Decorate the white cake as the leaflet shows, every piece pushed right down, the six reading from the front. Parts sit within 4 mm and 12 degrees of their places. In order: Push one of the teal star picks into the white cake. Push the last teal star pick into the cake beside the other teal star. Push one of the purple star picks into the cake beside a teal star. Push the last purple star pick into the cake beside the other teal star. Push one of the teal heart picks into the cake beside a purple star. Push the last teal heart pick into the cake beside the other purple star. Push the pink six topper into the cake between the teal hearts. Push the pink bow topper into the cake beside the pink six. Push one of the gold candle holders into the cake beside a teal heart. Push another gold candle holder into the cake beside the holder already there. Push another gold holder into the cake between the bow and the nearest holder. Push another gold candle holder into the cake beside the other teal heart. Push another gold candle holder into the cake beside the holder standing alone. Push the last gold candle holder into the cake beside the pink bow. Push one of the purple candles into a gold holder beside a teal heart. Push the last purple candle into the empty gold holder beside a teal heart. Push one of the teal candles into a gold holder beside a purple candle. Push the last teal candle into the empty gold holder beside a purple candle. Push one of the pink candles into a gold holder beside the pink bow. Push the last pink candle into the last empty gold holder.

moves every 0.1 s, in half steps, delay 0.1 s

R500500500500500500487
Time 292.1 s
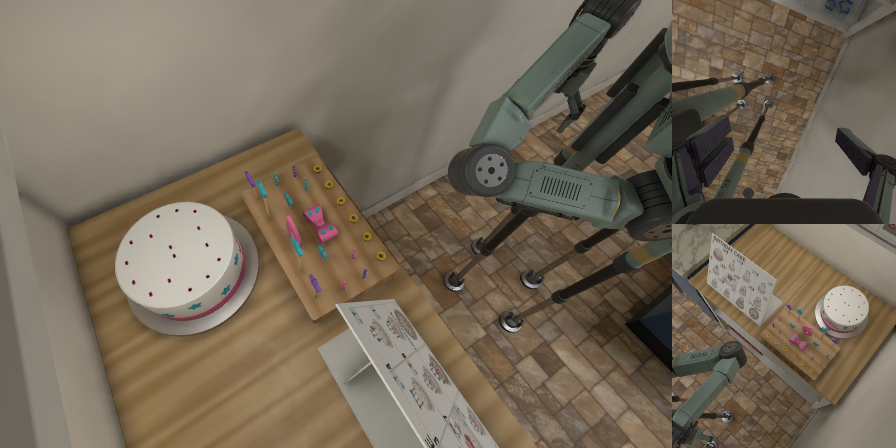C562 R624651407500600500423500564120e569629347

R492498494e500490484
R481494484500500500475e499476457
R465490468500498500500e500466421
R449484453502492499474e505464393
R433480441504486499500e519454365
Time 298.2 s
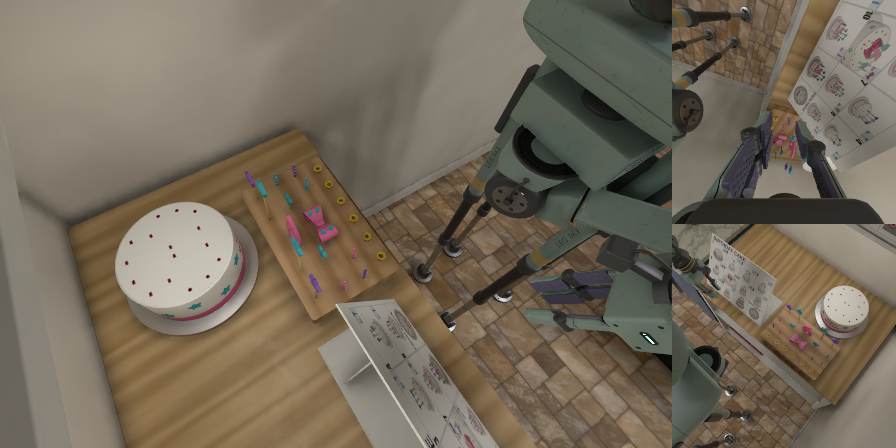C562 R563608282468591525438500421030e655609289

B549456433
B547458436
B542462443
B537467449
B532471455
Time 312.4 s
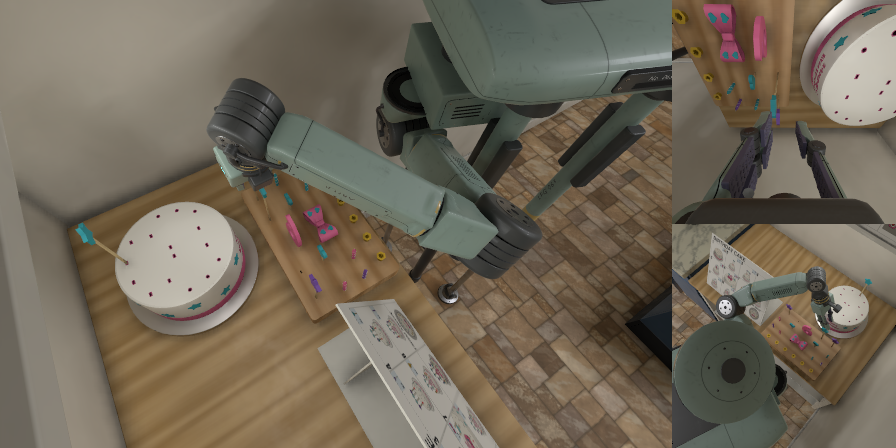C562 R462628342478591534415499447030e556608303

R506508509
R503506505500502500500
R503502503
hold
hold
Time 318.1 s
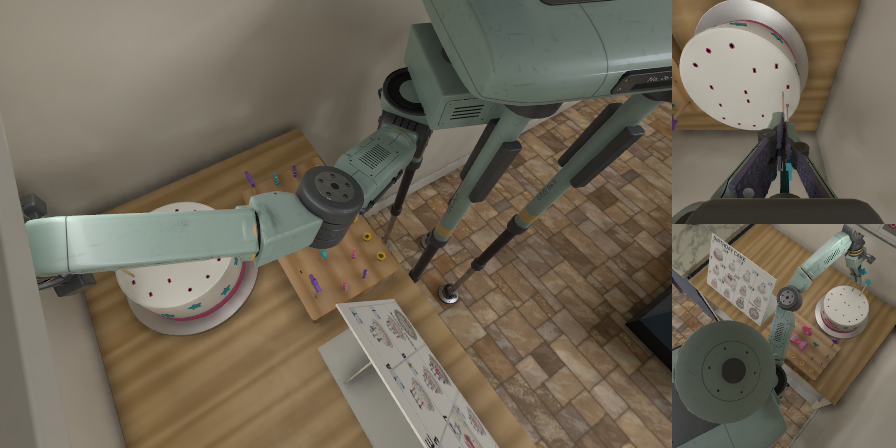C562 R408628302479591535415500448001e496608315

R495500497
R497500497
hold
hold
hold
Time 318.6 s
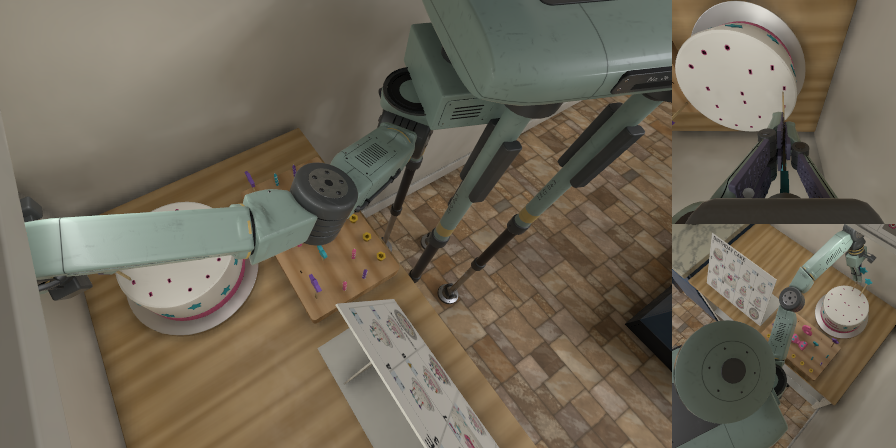C562 R407628301479591535415500448001e495608316

R500504500
R498508501
R498510501
R500510500
R502512499
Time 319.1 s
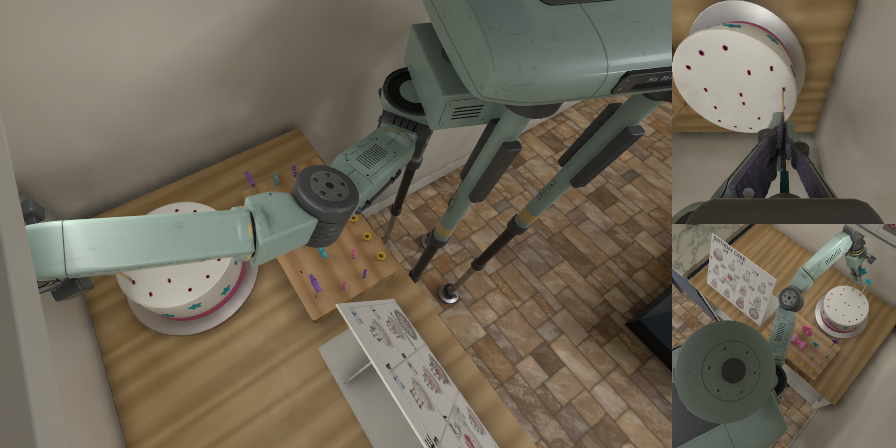C562 R407629301479591535415500448001e495608315

R500512500
R498512501
R500512500
R500498500
hold
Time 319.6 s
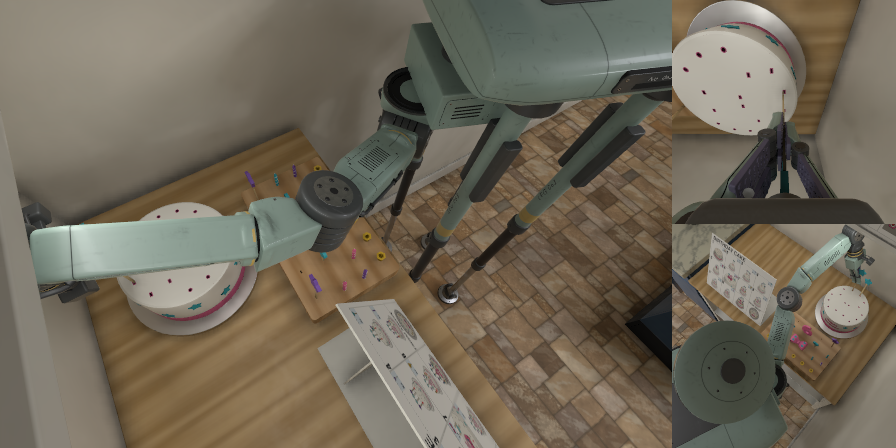C562 R407632301479591535415500448001e496610314

hold
hold
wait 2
R502494499
R501488498
R499486498
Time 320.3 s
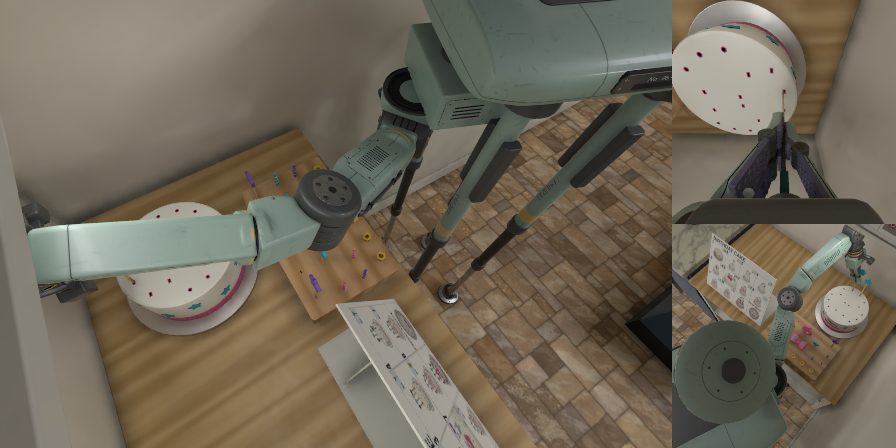C562 R407631301479591535415500448001e496609314

R498488499
R498492499
hold
R500498500
hold
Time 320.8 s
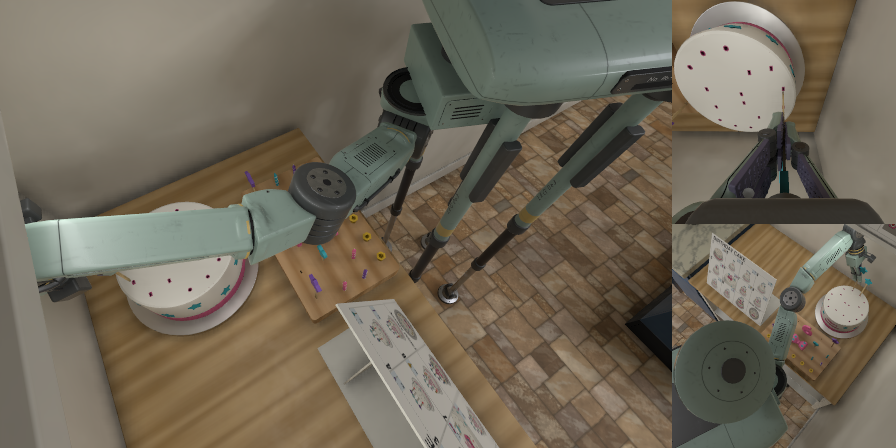C562 R407628300479591535415500448001e494608316

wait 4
R498500501
hold
hold
hold
R500502500
R501508502
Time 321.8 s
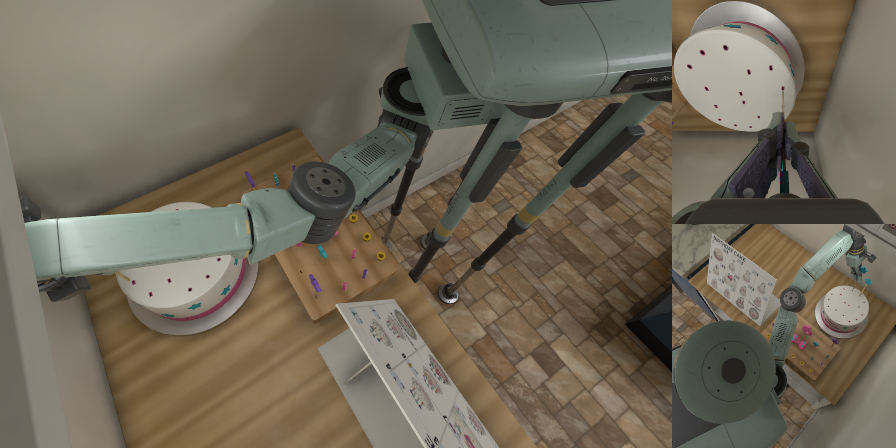C562 R406628301479591535415500448001e494608316

R501512502
R500510500
R499510498
R500512500
R500512500
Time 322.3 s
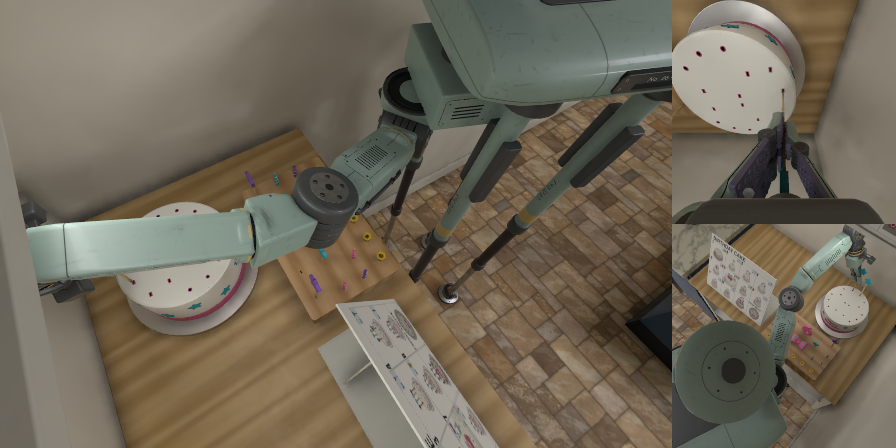C562 R406630301479591535415500448001e495609315

R500512500
R500510500
R500510500
R500510500
R500512500
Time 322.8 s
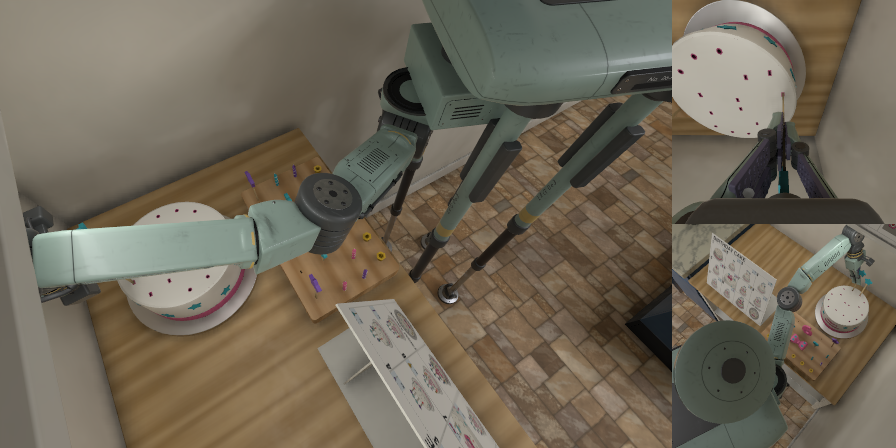C562 R406633301479591535415500448001e496610313

R500512500
R500512500
R500510500
R500510500
R500512500
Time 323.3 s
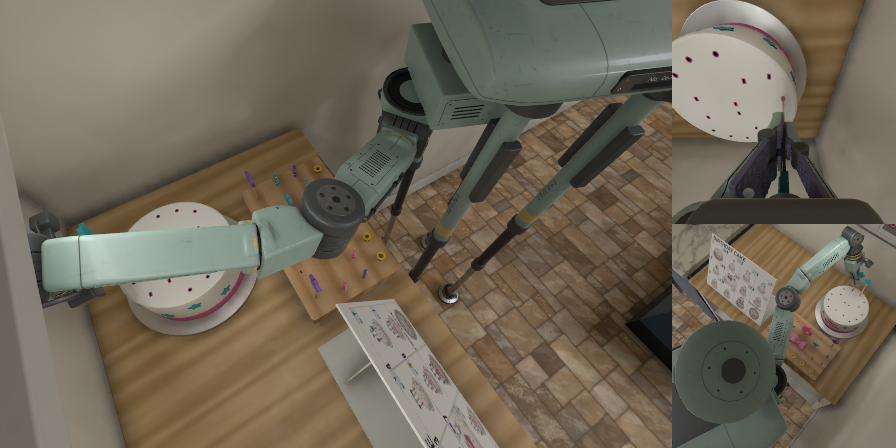C562 R406636301479591535415500448001e497612312

R500512500
R500510500
hold
hold
R500500500500500500524
hold
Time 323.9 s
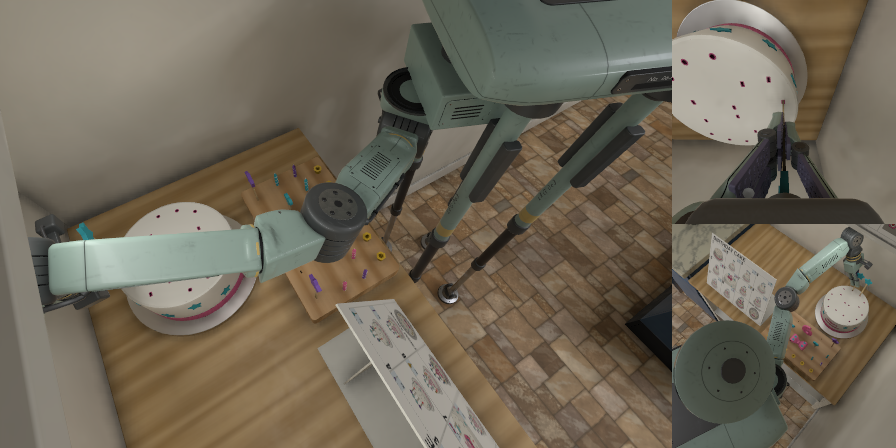C562 R406639301479591535415500448001e498613311

hold
hold
hold
hold
R501498498
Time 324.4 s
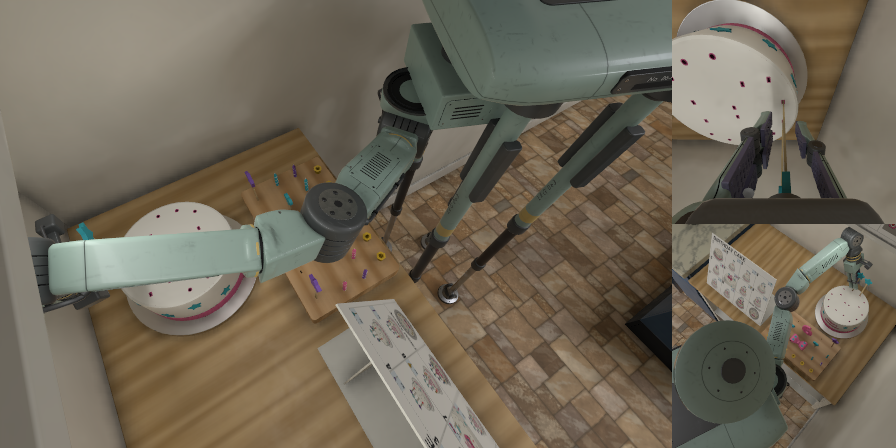C562 R406639301479591535415500448030e498613311

R506488490
R515478479
R534476464
R554480455
R580482465
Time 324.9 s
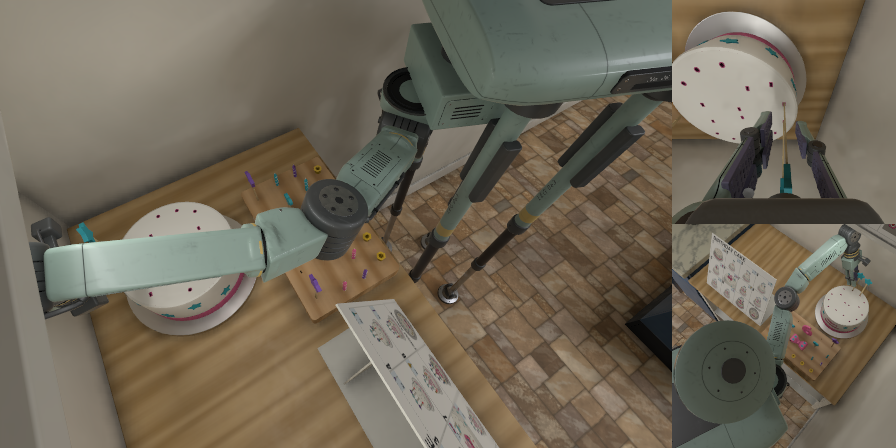C562 R410635297479591535415500448030e499612311

R596482487
R606486510499500498500
R608492528497500497500
R609498536492500494500
R609500538487500489500e611482496
